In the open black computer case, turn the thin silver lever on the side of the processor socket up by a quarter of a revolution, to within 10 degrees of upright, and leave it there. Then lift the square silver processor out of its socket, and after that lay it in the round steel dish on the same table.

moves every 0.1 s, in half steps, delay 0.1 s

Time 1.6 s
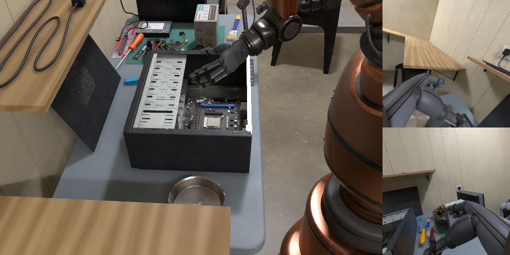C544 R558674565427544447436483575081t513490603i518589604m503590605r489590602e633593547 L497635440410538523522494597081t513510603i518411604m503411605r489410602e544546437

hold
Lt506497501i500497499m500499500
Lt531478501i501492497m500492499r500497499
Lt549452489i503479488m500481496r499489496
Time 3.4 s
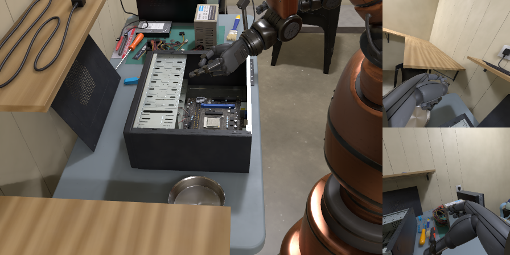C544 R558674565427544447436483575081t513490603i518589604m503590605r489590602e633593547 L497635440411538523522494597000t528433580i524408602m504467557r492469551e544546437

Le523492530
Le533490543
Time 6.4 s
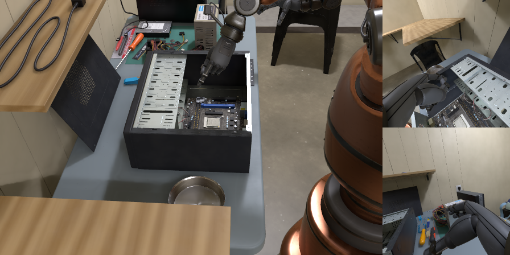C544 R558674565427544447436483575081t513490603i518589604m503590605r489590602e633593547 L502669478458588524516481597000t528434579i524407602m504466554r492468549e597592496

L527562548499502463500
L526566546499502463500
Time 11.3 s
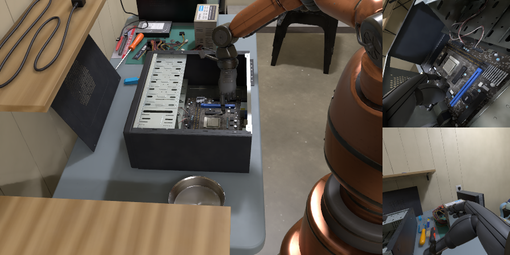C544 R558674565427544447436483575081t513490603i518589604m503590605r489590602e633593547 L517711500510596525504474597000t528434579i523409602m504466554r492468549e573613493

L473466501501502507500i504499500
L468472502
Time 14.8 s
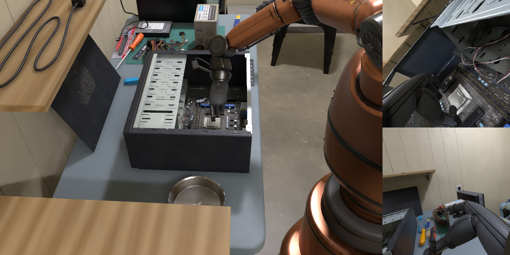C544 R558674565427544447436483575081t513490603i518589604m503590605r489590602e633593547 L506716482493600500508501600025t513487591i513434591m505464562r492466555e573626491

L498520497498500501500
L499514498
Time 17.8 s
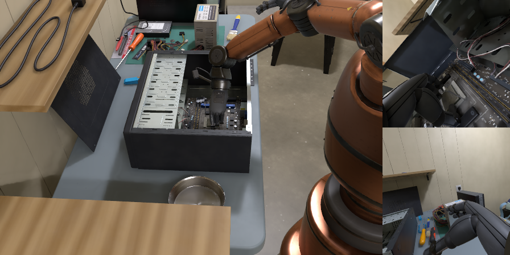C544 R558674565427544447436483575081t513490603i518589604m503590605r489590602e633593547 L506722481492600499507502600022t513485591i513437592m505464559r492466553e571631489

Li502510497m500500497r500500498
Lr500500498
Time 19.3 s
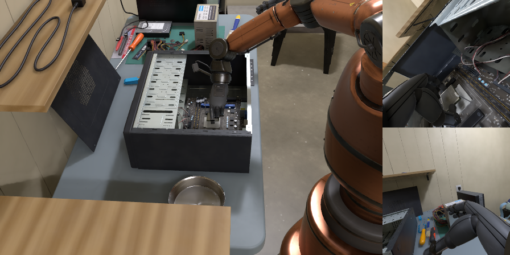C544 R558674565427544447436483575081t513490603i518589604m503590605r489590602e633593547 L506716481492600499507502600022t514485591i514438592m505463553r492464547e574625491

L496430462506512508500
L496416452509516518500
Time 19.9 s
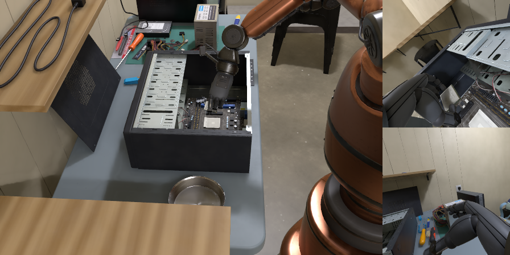C544 R558674565427544447436483575081t513490603i518589604m503590605r489590602e633593547 L504691466474596510525497597022t514485591i514438592m505463553r492464547e587600496

L493432419499518528500
L491440413495518526500
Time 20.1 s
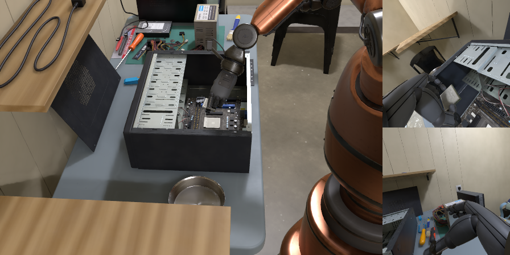C544 R558674565427544447436483575081t513490603i518589604m503590605r489590602e633593547 L503683458465593513532499595022t514485591i514438592m505463553r492464547e585591495

L488452406490516523500
L488464403488516517500
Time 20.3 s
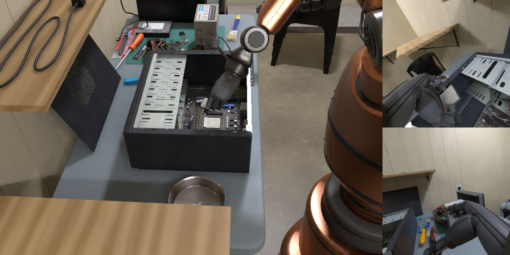C544 R558674565427544447436483575081t513490603i518589604m503590605r489590602e633593547 L502677448457589513538504592022t514485591i514438592m505463553r492464547e577581491

L487476399486516511500
L485490400485518507500
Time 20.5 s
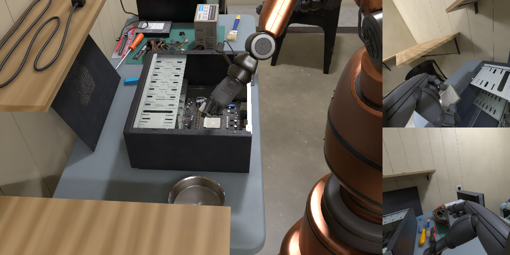C544 R558674565427544447436483575081t513490603i518589604m503590605r489590602e633593547 L501673437454588512543511590022t514485591i514438592m505463553r492464547e565576485

L485508400483518498500
L486526404484518489500
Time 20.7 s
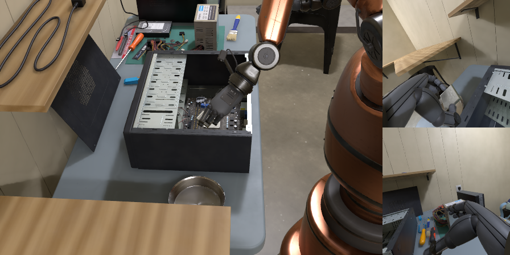C544 R558674565427544447436483575081t513490603i518589604m503590605r489590602e633593547 L500673429453588510547515587022t514485591i514438592m505463553r492464547e559576482

L486544410485518484500e392526427
L487558419486518478500e390524401
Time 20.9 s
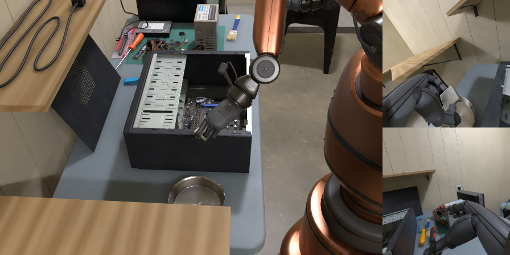C544 R558674565427544447436483575081t513490603i518589604m503590605r489590602e633593547 L498677416459591507556519581022t514485591i514438592m505463553r492464547e542580472

L487570431488518474500e403526395
L489580443492518473500e419532399
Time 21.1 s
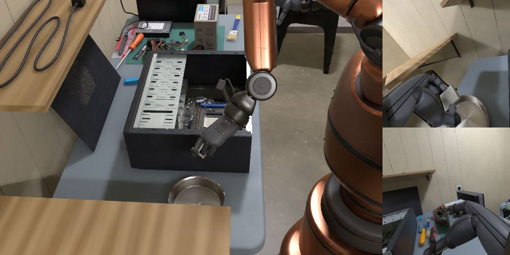C544 R558674565427544447436483575081t513490603i518589604m503590605r489590602e633593547 L497682410465594505561518577022t514485591i514438592m505463553r492464547e536581466

L491588456495520471500e426532382
L493592465498520471500e434526359
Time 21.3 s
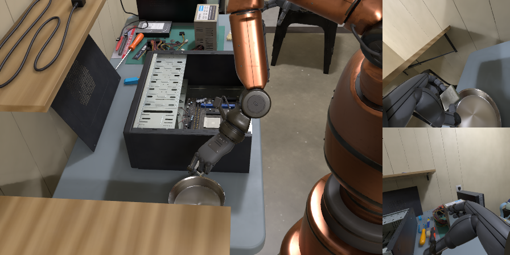C544 R558674565427544447436483575081t513490603i518589604m503590605r489590602e633593547 L496694402478598504569513571022t514485591i514438592m505463553r492464547e523586449

L493582475500516477500e450524361
L495566481502512486500e468528388
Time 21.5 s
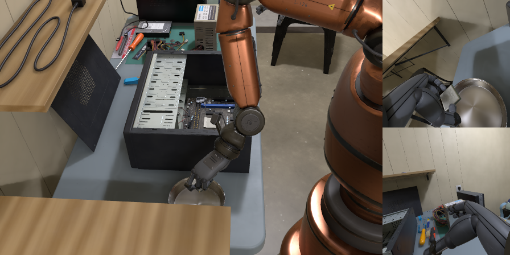C544 R558674565427544447436483575081t513490603i518589604m503590605r489590602e633593547 L496702400486599505574507567022t514485591i514438592m505463553r492464547e520588441

L499546488501508494500e484530437
L501534494e492530473
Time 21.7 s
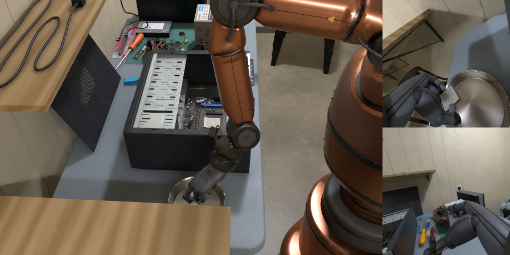C544 R558674565427544447436483575081t513490603i518589604m503590605r489590602e633593547 L495711397493600506578502563022t514485591i514438592m505463553r492464547e516593426

L502518499e497518492
Le499502498
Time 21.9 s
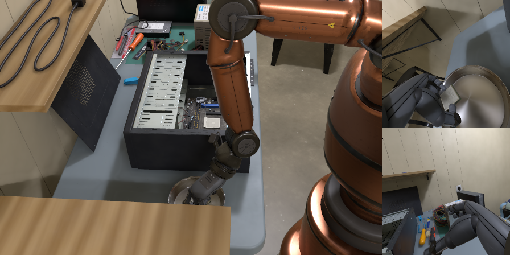C544 R558674565427544447436483575081t513490603i518589604m503590605r489590602e633593547 L495714397493600505578502562022t514485591i514438592m505463553r492464547e515595425

hold
hold
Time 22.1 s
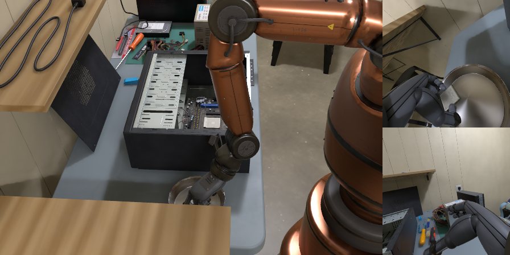C544 R558674565427544447436483575081t513490603i518589604m503590605r489590602e633593547 L495714397493600506578502562022t514485591i514438592m505463553r492464547e515595425

L500500500
L500504500
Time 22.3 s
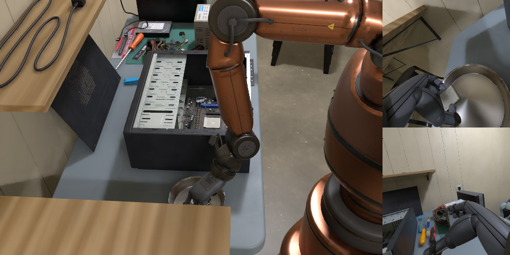C544 R558674565427544447436483575081t513490603i518589604m503590605r489590602e633593547 L495714397493600506578502562022t514485591i514438592m505463553r492464547e515595425

L500508500
L501510502
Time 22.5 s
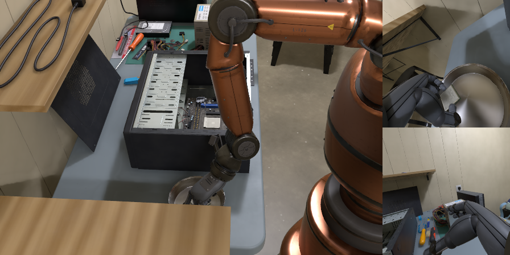C544 R558674565427544447436483575081t513490603i518589604m503590605r489590602e633593547 L496715397493600506578502562022t514485591i514438592m505463553r492464547e515596425

L501510502
L501510502
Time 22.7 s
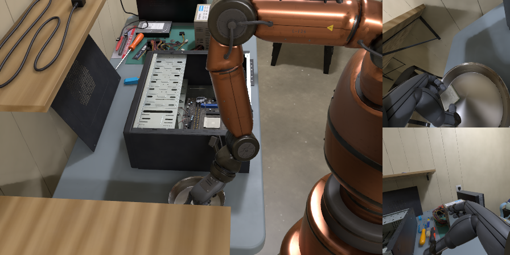C544 R558674565427544447436483575081t513490603i518589604m503590605r489590602e633593547 L496716397493600506578502562022t514485591i514438592m505463553r492464547e515597425

L501510502
L500510500
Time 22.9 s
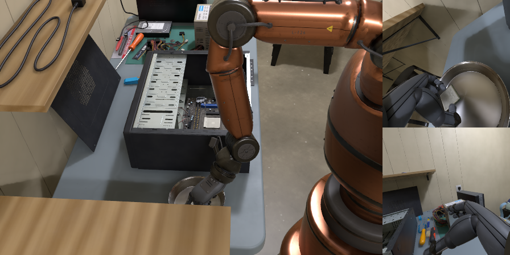C544 R558674565427544447436483575081t513490603i518589604m503590605r489590602e633593547 L496718397493600506578502562022t514485591i514438592m505463553r492464547e515599426

L500510500
L501510502
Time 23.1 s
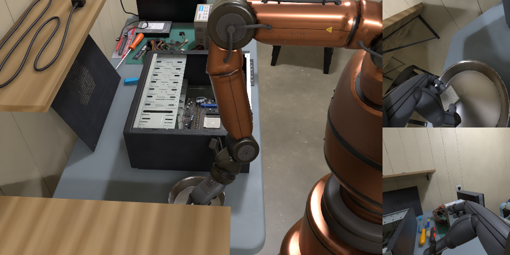C544 R558674565427544447436483575081t513490603i518589604m503590605r489590602e633593547 L496719397493600506578502562022t514485591i514438592m505463553r492464547e515600426

L503512500
L502510499
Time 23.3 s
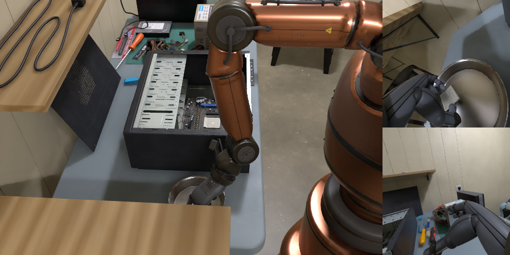C544 R558674565427544447436483575081t513490603i518589604m503590605r489590602e633593547 L496720397493600506578502562022t514485591i514438592m505463553r492464547e515601426

L500510500
L501510502
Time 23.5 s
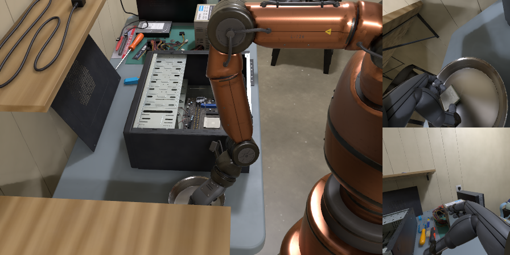C544 R558674565427544447436483575081t513490603i518589604m503590605r489590602e633593547 L496721397493600506578502562022t514485591i514438592m505463553r492464547e515602426

L501510502
L500508500
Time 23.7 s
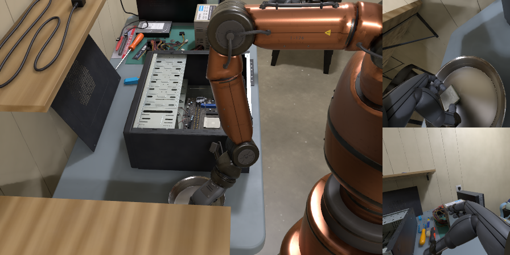C544 R558674565427544447436483575081t513490603i518589604m503590605r489590602e633593547 L496723397493600506578502562022t514485591i514438592m505463553r492464547e515604426

L500508500
L500510500
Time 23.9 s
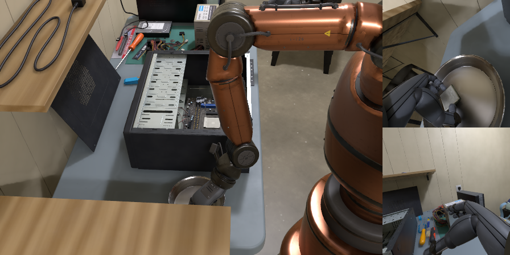C544 R558674565427544447436483575081t513490603i518589604m503590605r489590602e633593547 L496723397493600506578502562022t514485591i514438592m505463553r492464547e515605426

L500498500
hold
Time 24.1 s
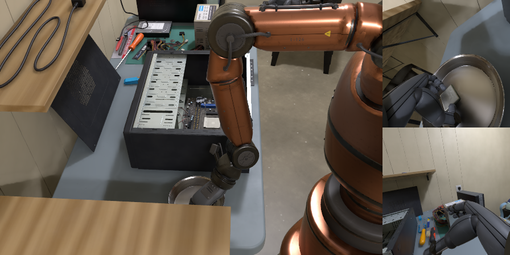C544 R558674565427544447436483575081t513490603i518589604m503590605r489590602e633593547 L496723397493600506578502562022t514485591i514437592m505463553r492464547e515605426

hold
hold
